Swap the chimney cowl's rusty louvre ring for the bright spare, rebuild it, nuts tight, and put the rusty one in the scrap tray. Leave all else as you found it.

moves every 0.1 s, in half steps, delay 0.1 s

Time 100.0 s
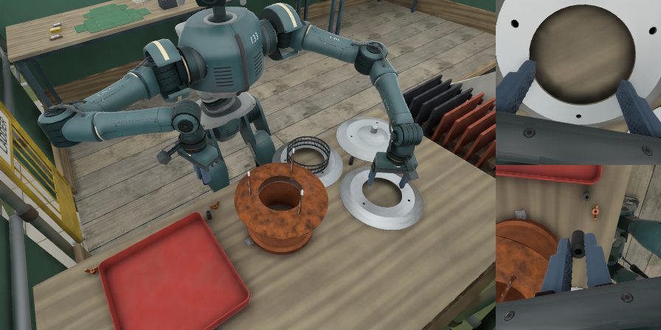C547 R461657382500600500421500561015e385604385 L604695400500600500401500515088e595620473

R440588515500476500500
R445590512500476500500
R451594511500478500500
R460596509500478500500
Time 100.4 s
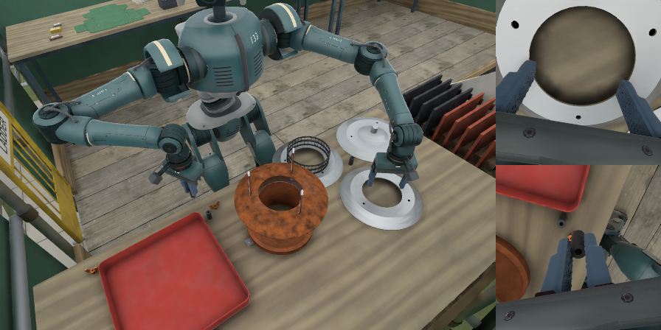C547 R447677385500600500411500546015e373610396 L604695400500600500401500515088e595620473

R468598506498478500500
R481586505498482500500
R491568502500486500500
R496546501
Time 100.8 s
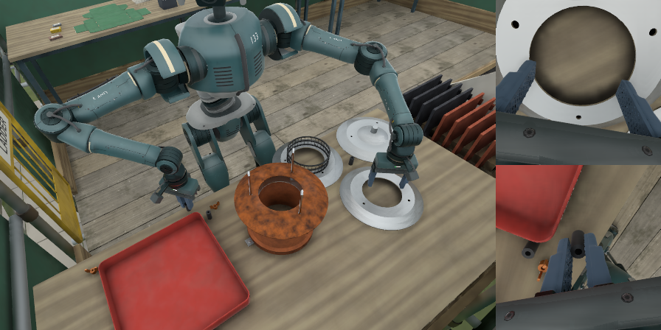C547 R440697387500600500405500532015e372612398 L604695400500600500401500515088e595620473

R498528500
R500512500
hold
R500504500500500500500
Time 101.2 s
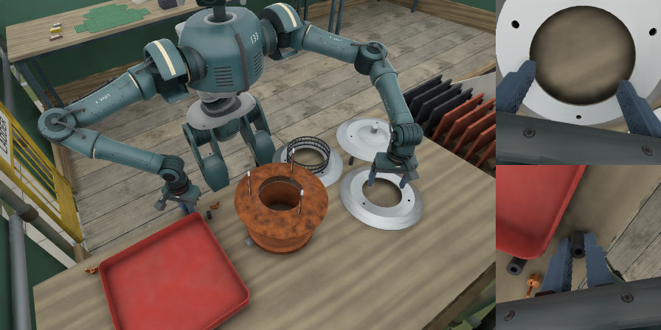C547 R440704387500600500404500529015e373614396 L604695400500600500401500515088e595620473

hold
R500504500500500500517
hold
hold
hold
